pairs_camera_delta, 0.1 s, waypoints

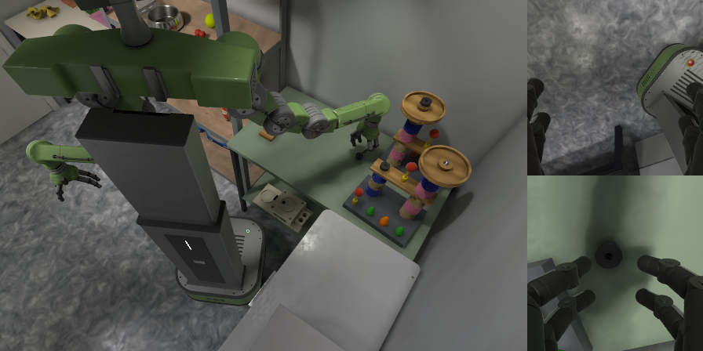R 439 -131 1412, 2 55 84, -59 -67 46, 41, tips 19 -28 146, 18 28 146, -18 28 146, -18 -28 147. L -755 55 1302, 3 54 84, 91 -36 19, 126, tips 18 74 147, 18 -74 147, -18 -74 147, -18 74 147. Base. Camera 1942, -3 -54 -84

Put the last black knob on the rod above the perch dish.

R: position x=+11 y=+12 z=+18 rotation rx=+0.4 ry=+0.6 rz=-0.3 grip=-1 thumb thumb_x=-1 thumb_y=+0 thumb_z=+0 index index_x=+0 index_y=+0 index_z=+0 middle middle_x=+0 middle_y=+0 middle_z=+0 ring ring_x=+0 ring_y=+0 ring_z=+0 | L: position x=+0 y=+1 z=+0 rotation rx=+0.1 ry=+0.1 rz=+0.8 | base forward=+0 left=+0 turn_left=+0.1
